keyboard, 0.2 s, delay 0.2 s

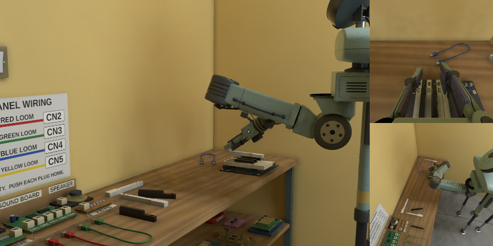R 190 341 1807, -68 59 42, 53 0 85, 40. Base. Camera 440, 0 14 99, 100 0 0

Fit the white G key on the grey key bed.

> a37 r1 s41 x1
